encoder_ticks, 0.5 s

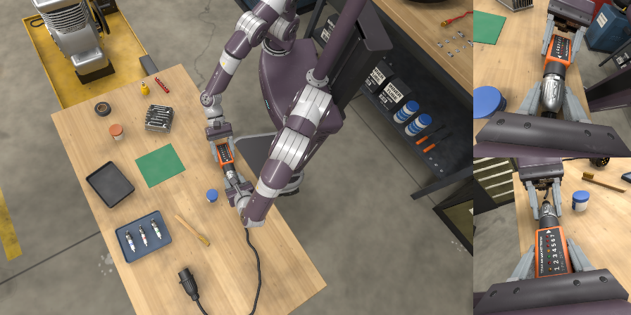R joints -37 17 81 46 -91 -46 -135, 340 227 27, -12 81 -57, 99 15 0, 56. L joints 52 37 37 84 -143 -69 -156, 324 324 27, 9 -79 -61, -98 -19 10, 43. Torso joints 719. Base. Camera 465 681 1060, -15 -39 -91, -98 18 9
1624,2247,2968,2570,1010,1525,512,56,2639,2466,2464,3005,417,1258,269,43,719,0,0,2048

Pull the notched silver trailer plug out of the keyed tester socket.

1629,2252,2964,2571,997,1515,512,46,2622,2489,2445,2973,382,1231,277,34,719,0,0,2048
